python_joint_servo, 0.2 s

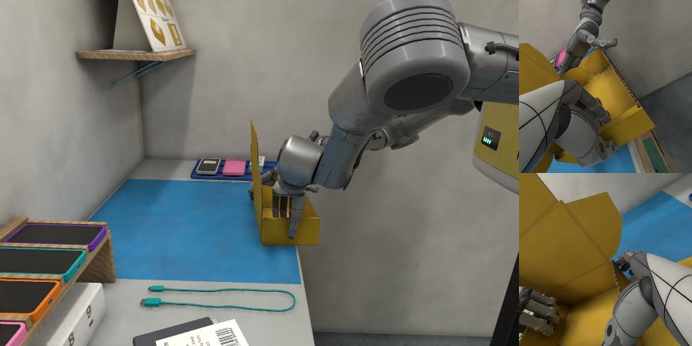R joints 5 57 -25 120 67 -28 69, 557 -228 906, 4 92 -40, 98 -12 -19, 104, tips 6 -39 114, 24 142 113, 7 142 113, -12 143 109. L joints 96 34 -116 109 63 -16 30, 548 -57 889, 0 5 -100, -14 99 5, 17, tips 15 -31 134, 24 -64 135, 7 -65 134, -11 -67 131. Torso joints 746. Base. Camera 633 731 1316, -1 -94 -34, -100 0 3
right.servo_j([0.086, 0.993, -0.432, 2.095, 1.162, -0.489, 1.198])
right.gripper.move(0.104)
right.move_thumb(0.006, -0.039, 0.114)
right.move_index(0.024, 0.142, 0.113)
right.move_middle(0.007, 0.142, 0.113)
right.move_ring(-0.012, 0.143, 0.109)
left.servo_j([1.668, 0.594, -2.026, 1.906, 1.106, -0.271, 0.529])
left.gripper.move(0.017)
left.move_thumb(0.015, -0.031, 0.134)
left.move_index(0.024, -0.064, 0.135)
left.move_middle(0.007, -0.065, 0.134)
left.move_ring(-0.011, -0.067, 0.131)
torso.move(0.746)
base.move(0.000, 0.000, 0.000)

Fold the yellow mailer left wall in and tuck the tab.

right.servo_j([0.090, 0.994, -0.432, 2.094, 1.166, -0.491, 1.198])
right.move_index(0.025, 0.141, 0.114)
right.move_middle(0.006, 0.142, 0.113)
right.move_ring(-0.012, 0.142, 0.109)
left.servo_j([1.789, 0.473, -2.143, 1.853, 1.376, -0.221, 0.357])
left.gripper.move(0.003)
left.move_thumb(0.018, -0.059, 0.124)
left.move_index(0.023, -0.050, 0.130)
left.move_middle(0.006, -0.061, 0.133)
left.move_ring(-0.011, -0.066, 0.130)
torso.move(0.744)
